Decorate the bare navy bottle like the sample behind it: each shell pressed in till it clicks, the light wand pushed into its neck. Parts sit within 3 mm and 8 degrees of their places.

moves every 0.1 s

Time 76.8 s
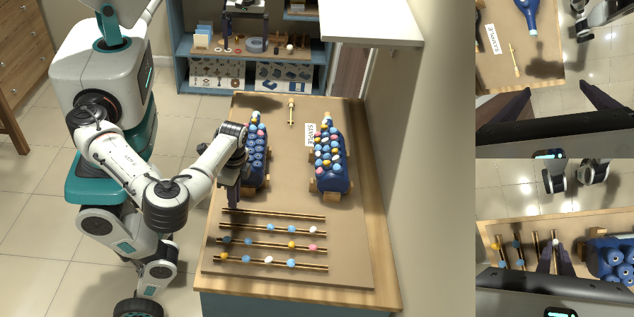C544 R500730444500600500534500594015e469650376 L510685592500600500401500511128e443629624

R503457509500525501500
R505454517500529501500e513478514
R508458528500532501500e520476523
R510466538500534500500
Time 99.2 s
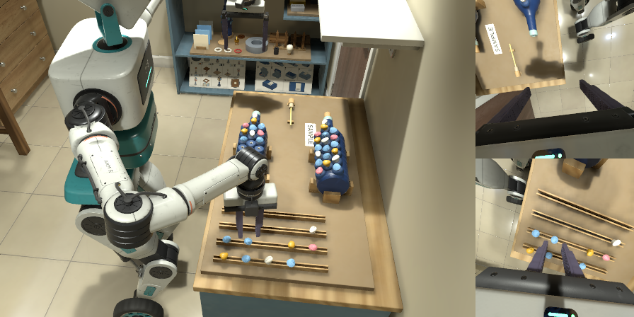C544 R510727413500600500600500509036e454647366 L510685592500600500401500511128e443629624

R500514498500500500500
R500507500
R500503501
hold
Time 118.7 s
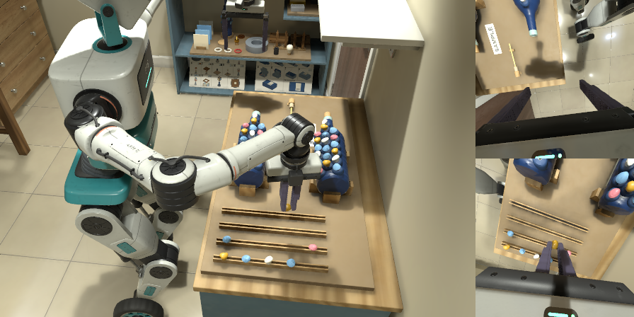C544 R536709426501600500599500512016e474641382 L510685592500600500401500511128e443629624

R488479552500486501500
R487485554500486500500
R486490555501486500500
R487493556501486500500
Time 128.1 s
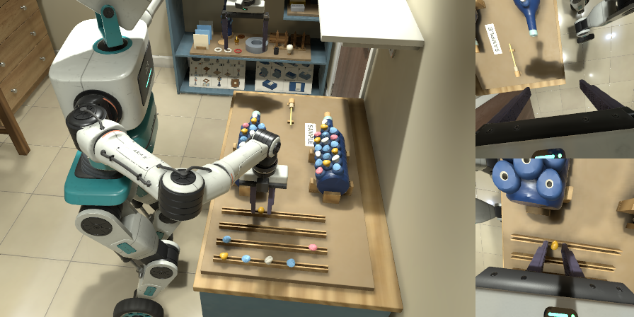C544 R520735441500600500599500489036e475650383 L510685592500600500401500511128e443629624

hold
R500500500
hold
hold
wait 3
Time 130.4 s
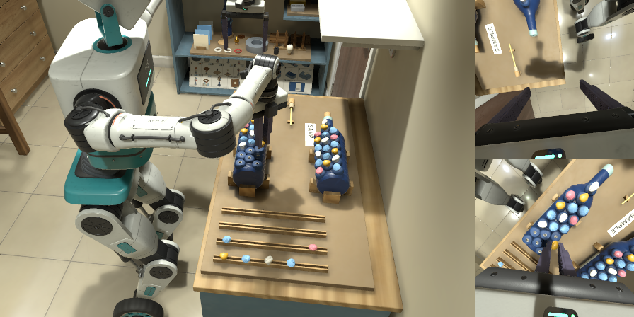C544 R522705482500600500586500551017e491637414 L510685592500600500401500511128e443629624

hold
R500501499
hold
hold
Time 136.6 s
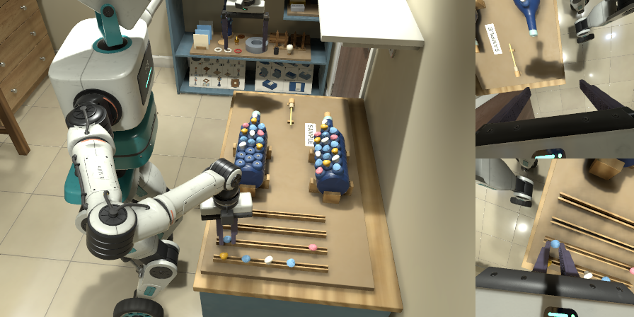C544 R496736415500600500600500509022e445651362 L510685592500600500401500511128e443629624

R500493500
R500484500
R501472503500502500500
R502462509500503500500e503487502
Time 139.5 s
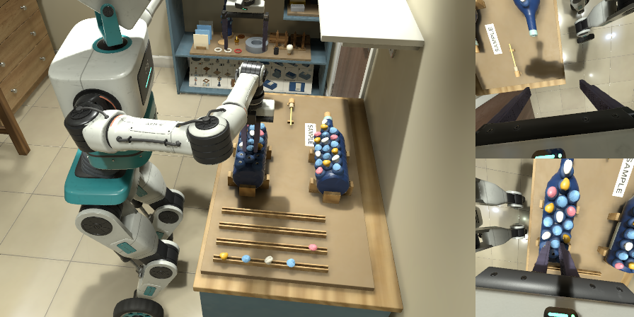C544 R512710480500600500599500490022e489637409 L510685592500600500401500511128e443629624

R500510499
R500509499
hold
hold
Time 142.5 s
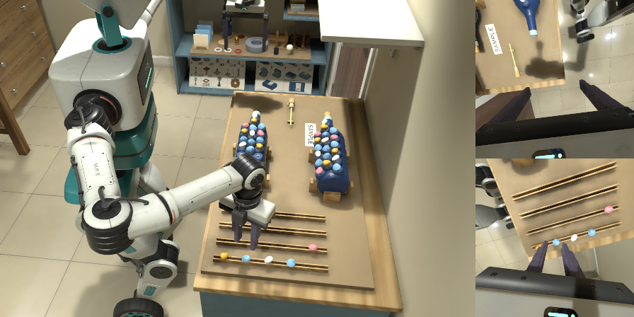C544 R508723402500600501585500448036e445647362 L510685591500600500401500511128e443629624

R500522493
R501514498
R501507500
R500503501
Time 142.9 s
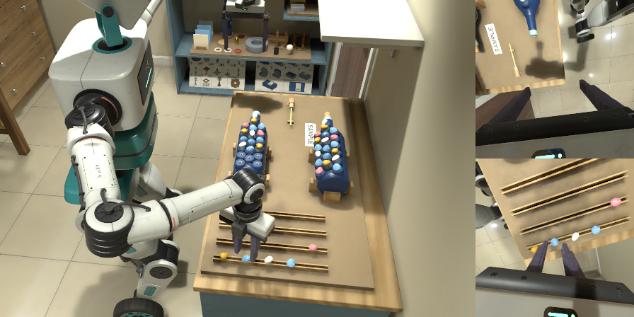C544 R508730400500600500585500447036e445648362 L510685592500600500401500511128e443629624

hold
hold
hold
R500508500
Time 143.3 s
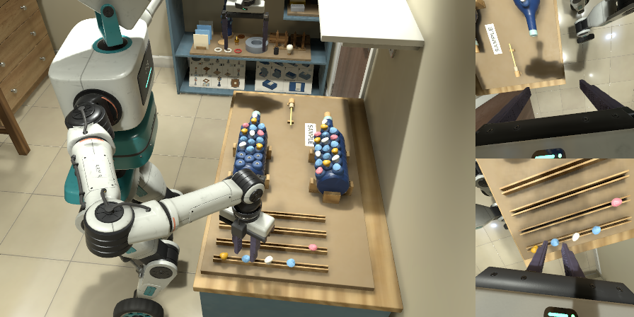C544 R508731400500600500585500447036e445649362 L510685592500600500401500511128e443629624

R500516500
R500514500
R500509500
R500504500
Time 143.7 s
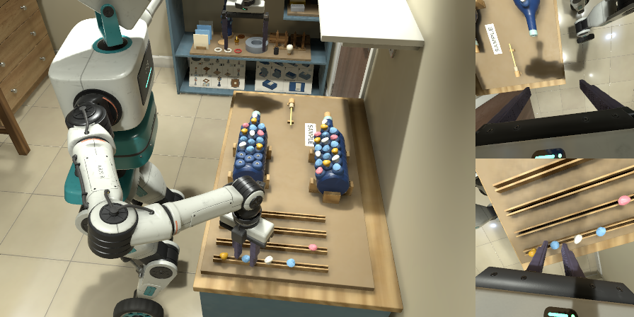C544 R508736400500600500585500447036e446650362 L510685592500600500401500511128e443629624

hold
hold
R500500500500500500464
hold
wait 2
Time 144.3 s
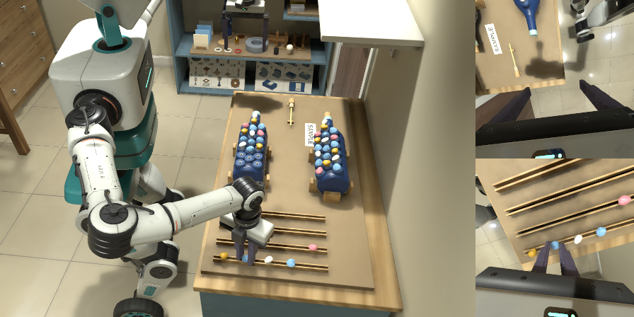C544 R508736400500600500585500447024e446650362 L510685592500600500401500511128e443629624

hold
hold
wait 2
R500493500
R500484501
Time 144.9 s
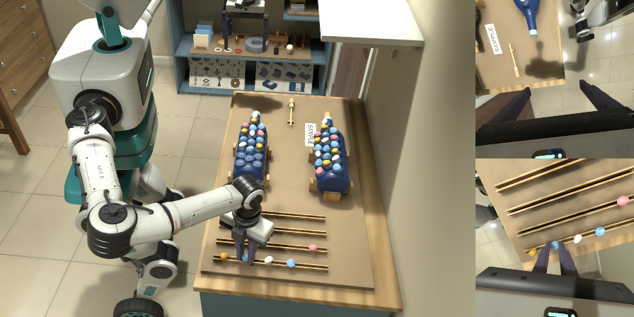C544 R508734400500600500585500447022e446650362 L510685592500600500401500511128e443629624

R500473504500501500500e498491500
R499463509500502500500e499488500
R498458521500503501500
R498459533500504501500
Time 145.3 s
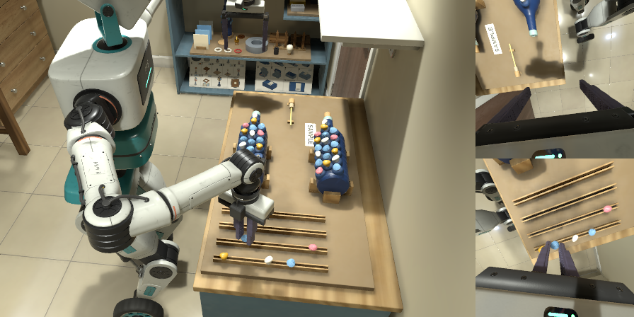C544 R508720405500600500583500445022e446645362 L510685591500600500401500511128e443629624

R498465544500504500500
R497473550500504500500
R497481554500504501500
R497486556500504501500e535485524
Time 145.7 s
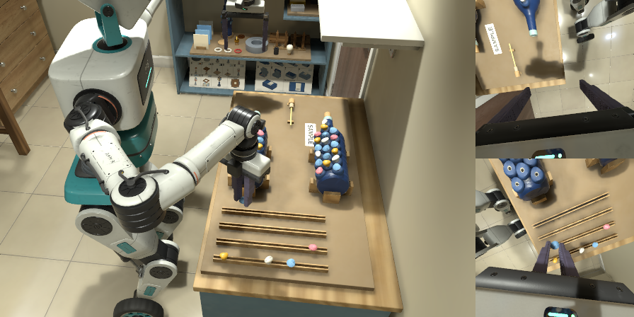C544 R506706430500600499579500439022e458640369 L510685592500600500401500511128e443629624

R497490557501504500500e535484529
R497494558501504500500
R497496558501504500500
R496498558501504500500
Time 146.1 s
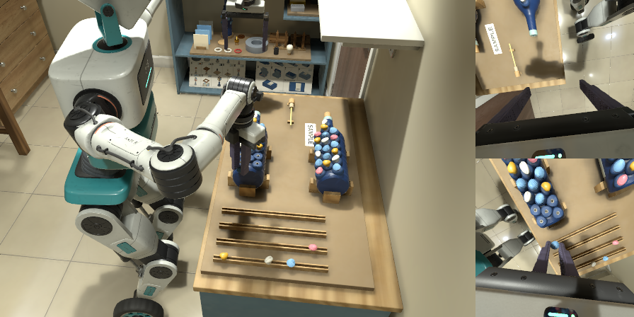C544 R504704456500600499575500434022e474634384 L510685592500600500401500511128e443629624

R497500554501503500500
R497502546501502500500e522494536
R498505534
R499508522501501499500
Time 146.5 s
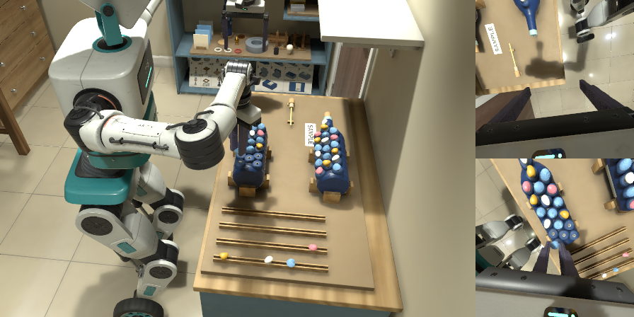C544 R503705474500600500573500432022e485632400 L510685592500600500401500511128e443629624

R500508510
R500506503
hold
hold
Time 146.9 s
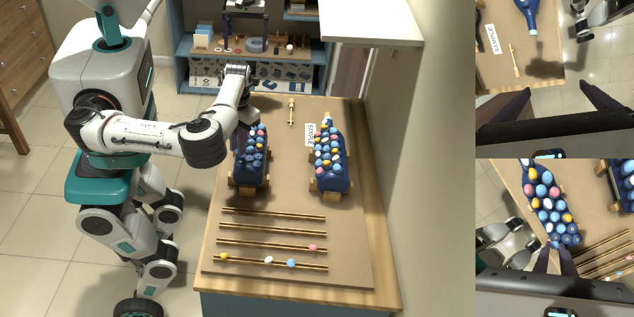C544 R503707476500600500573500431022e486633402 L510685592500600500401500511128e443629624

hold
R504503505
R508507509
R506508507
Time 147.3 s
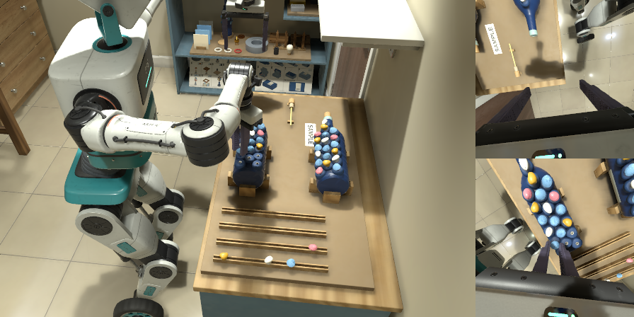C544 R505709478500600500573500432022e487634405 L510685592500600500401500511128e443629624

R502507502
R500506500
R500505500
hold
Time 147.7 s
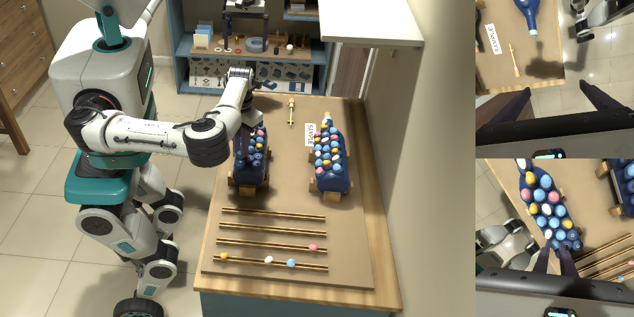C544 R505711478500600500573500432022e488635405 L510685592500600500401500511128e443629624

hold
hold
R500500500500500500510
R500500500500500500505
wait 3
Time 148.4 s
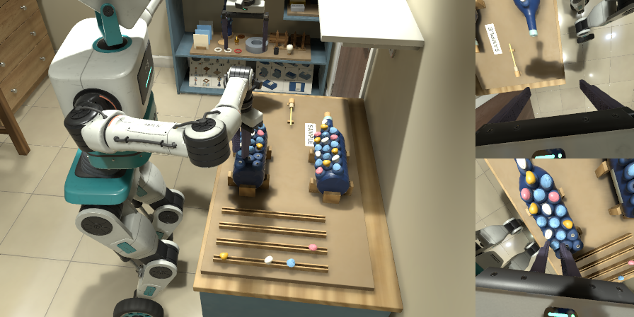C544 R505712478500600500573500432027e488635405 L510685592500600500401500511128e443629624

hold
R500496500
R500490500
R504489496
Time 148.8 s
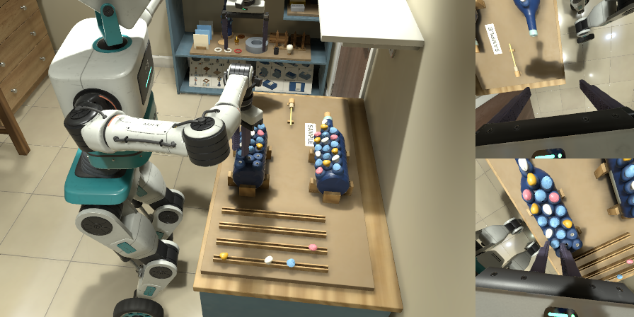C544 R505709478500600500573500432027e487635405 L510685592500600500401500511128e443629624

R510494490
R511499489
R505504495
R501507499
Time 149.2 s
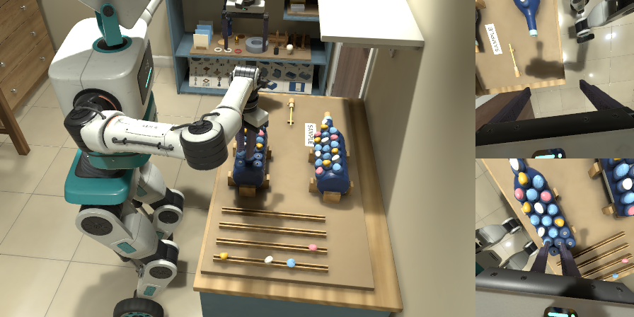C544 R509709475500600500573500432027e487635403 L510685592500600500401500511128e443629624

R500509500
R500510500
hold
hold
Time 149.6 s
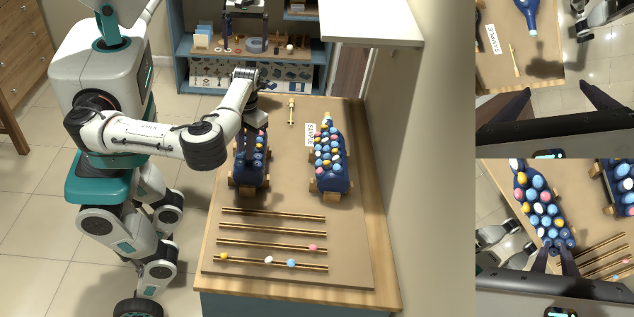C544 R509709475501600501573500432027e487635403 L509685591500600500401500511128e443629624

R499501499
R499494496
R502489483
R504488469500500500509
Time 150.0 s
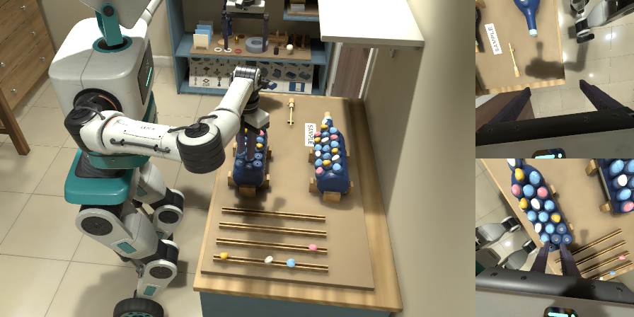C544 R509707472500600500573500432027e485634400 L510685592500600500401500511128e443629624

R507493455
R510499446e476501465
R511502443
R510503444
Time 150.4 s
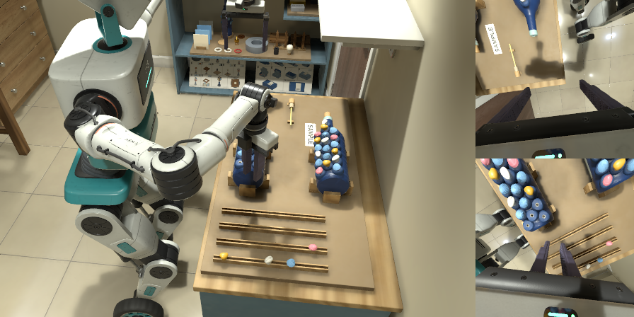C544 R513706449500600501573501432027e475635384 L510685592500600500401500511128e443629624

R510506444499501500500
R511508443
R510510444
R510513445
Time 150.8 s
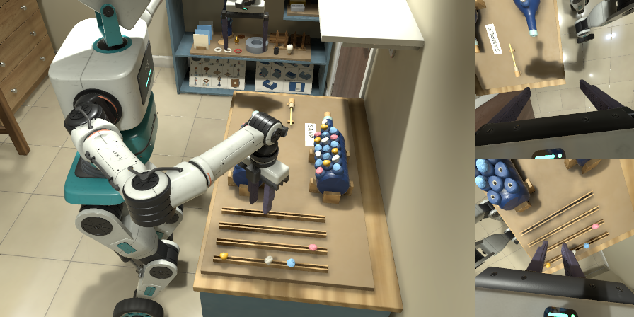C544 R519710421500600501572501431036e463640372 L510685592500600500401500511128e443629624

R510518447e481508486
R510524450e485506490
R508529461
R505532473499501500500
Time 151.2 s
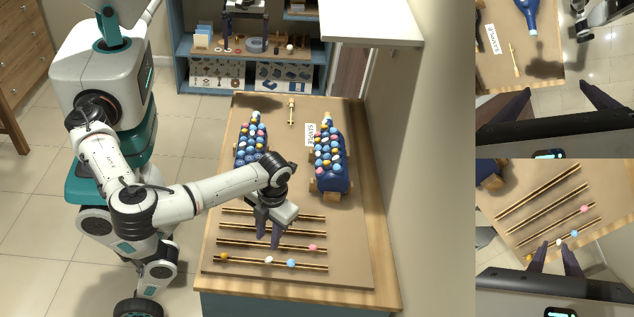C544 R522719403500600501572501431036e456644368 L510685592500600500401500511128e443629624

R503528485
R501522494
R500514499500500499500
R500507500
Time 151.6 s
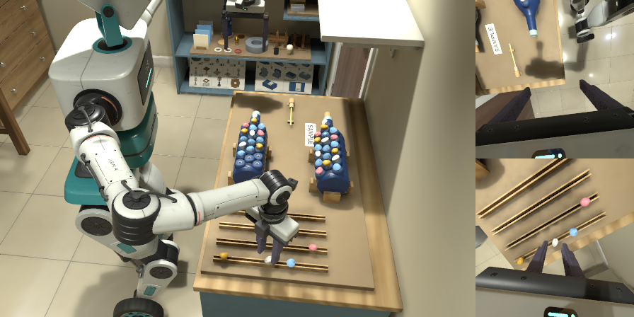C544 R523730399500600500572500430036e456647367 L510685592500600500401500511128e443629624

hold
hold
hold
R500507500
R500513500
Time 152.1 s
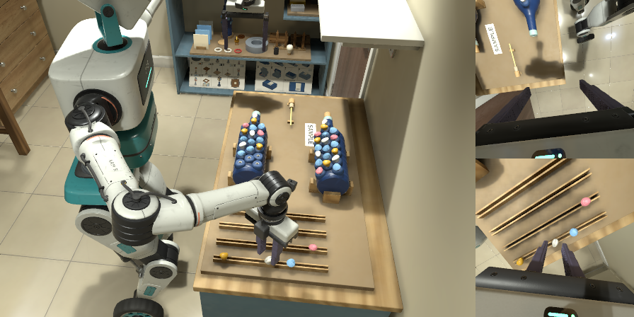C544 R523731399500600500572500430036e456648367 L510685592500600500401500511128e443629624

R501512500
R501507500
R500503500
hold
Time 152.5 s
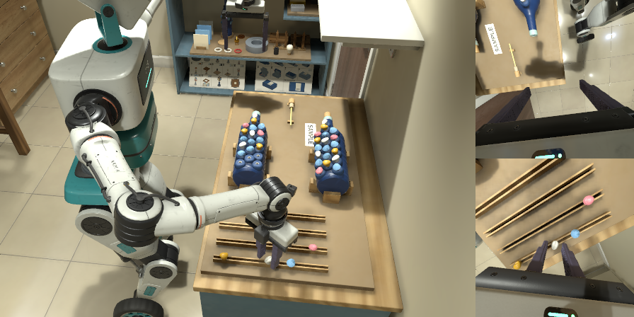C544 R523735399500600500572500430036e457649368 L510685592500600500401500511128e443629624

R500500500500500500464
hold
hold
hold
hold
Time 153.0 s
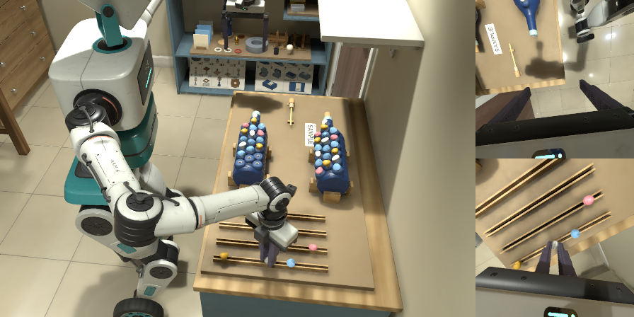C544 R523735399500600500572500430016e457649368 L510685592500600500401500511128e443629624

hold
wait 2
R500493500
R500484501500499500500
R500472504500493500500
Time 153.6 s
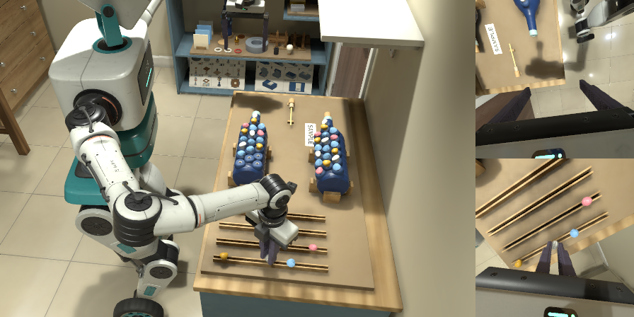C544 R523733399500600500572500431015e457648367 L510685592500600500401500511128e443629624

R499464509500485500500
R499459521500480500500
R499458533500477501500
R500465544499474501500e518483513
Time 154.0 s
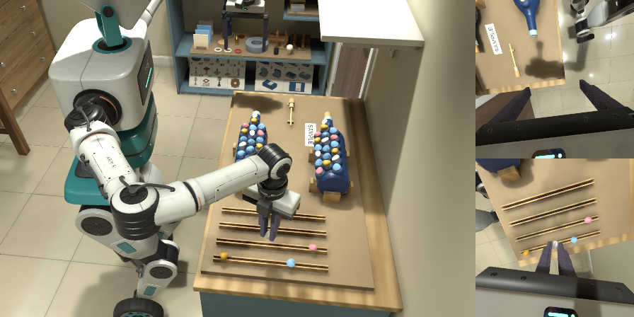C544 R523714408500600500589500454015e458643369 L510685591500600500401500511128e443629624

R500473551500473500500e522484517
R499481554500472501500e525487521
R499486556500471501500
R499491557500471500500
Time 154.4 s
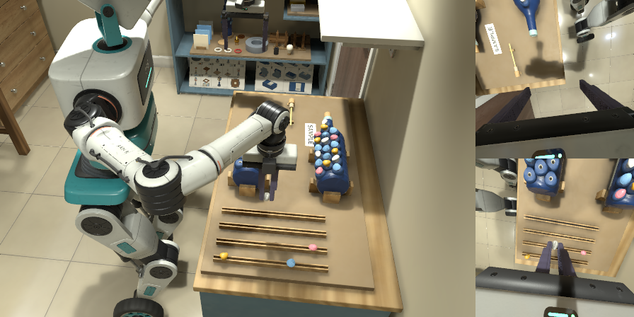C544 R522704431500600499600500497015e470637379 L510685592500600500401500511128e443629624

R498494558501472500500
R498496558501474500500
R500498557501476500500
R500500553501479500500
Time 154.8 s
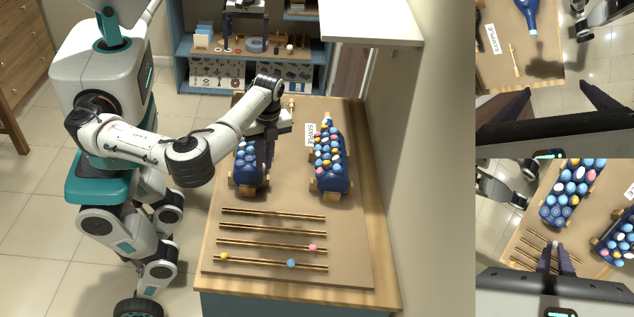C544 R521702454500600499595500533015e482635394 L510685592500600500401500511128e443629624

R499501547501483500500e518498533
R499505534501491500500e512498525
R500509521
R500509510
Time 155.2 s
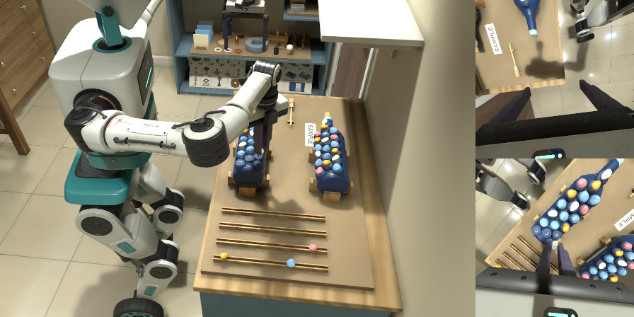C544 R521705473499600500586501551015e488635406 L510685592500600500401500511128e443629624

R500505503500500499500
R500502500
hold
hold
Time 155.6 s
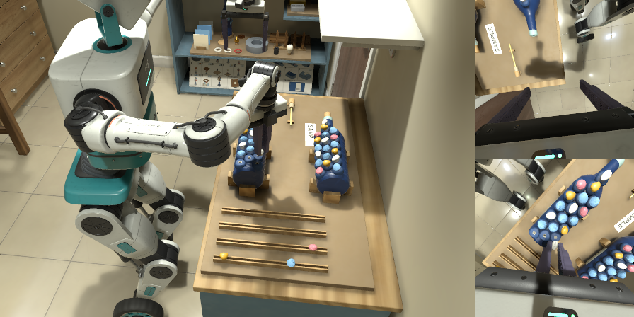C544 R521706474500600500586500551015e488636406 L510685592500600500401500511128e443629624

R497503505
R494507510
R496508508
R499507503
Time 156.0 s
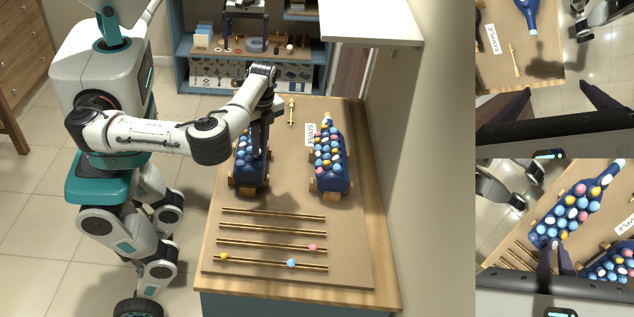C544 R519708477500600500586500551015e489637408 L510685592500600500401500511128e443629624

R500506500
R500506499
R500508499
R500509500
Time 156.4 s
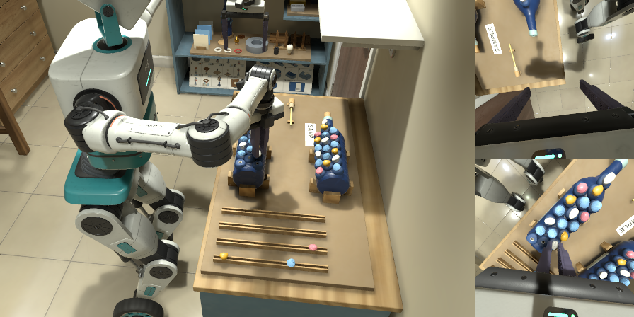C544 R519710477500600500586500551015e489638408 L510685592500600500401500511128e443629624

R500510500
hold
hold
R499505500
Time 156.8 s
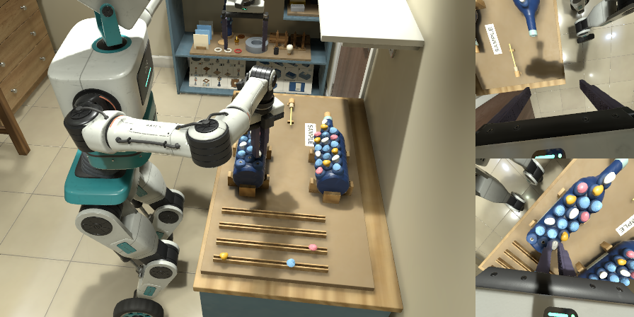C544 R519711477501600500586499551015e489638408 L509685592500600500401500511128e443629624

R499501500500500501510
R500500500500500501505
R500500500
hold
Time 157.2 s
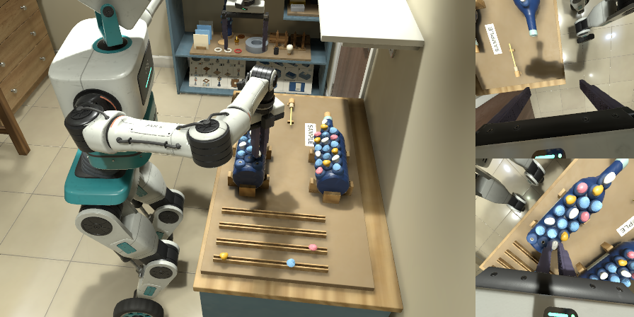C544 R519711477500600500586500551024e489638408 L510685592500600500401500511128e443629624

hold
hold
hold
hold
R501493498
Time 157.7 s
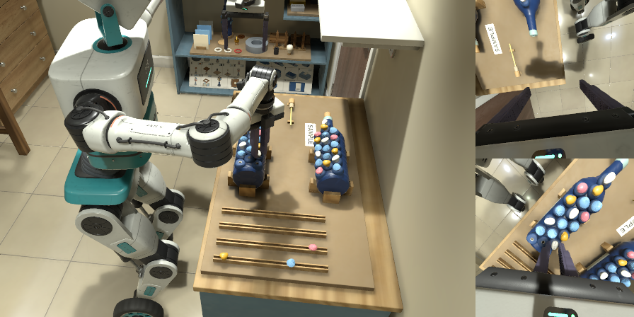C544 R519710477500600500586500551020e489638408 L510685592500600500401500511128e443629624

R500486495500501499500
R495487482500507499500
R489491468500514500516
R484496455500519501500
